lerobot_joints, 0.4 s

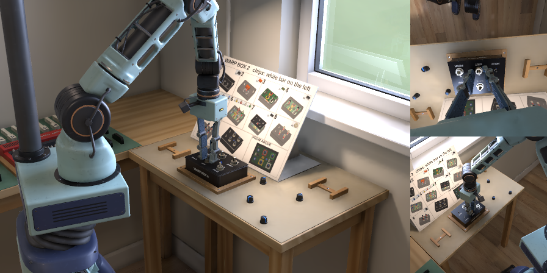R joints -2 42 38 110 -39 41 -145, 423 245 880, 0 0 -100, -48 88 0, 26. Torso joints 383. Base. Camera -163 -1256 1650, 33 85 -41, 93 -36 0
{"j1.pos": -1.6, "j2.pos": 42.4, "j3.pos": 38.4, "j4.pos": 110.3, "j5.pos": -39.5, "j6.pos": 40.9, "j7.pos": -144.8, "grip.pos": 19, "t1.pos": 383.4, "forward.pos": 0.0, "left.pos": 0.0, "turn_left.pos": 0.0}

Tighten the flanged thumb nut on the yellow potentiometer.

{"j1.pos": -6.7, "j2.pos": 40.1, "j3.pos": 31.6, "j4.pos": 110.5, "j5.pos": -33.0, "j6.pos": 38.3, "j7.pos": -120.6, "grip.pos": 7, "t1.pos": 383.4, "forward.pos": 0.1, "left.pos": 0.0, "turn_left.pos": 0.0}
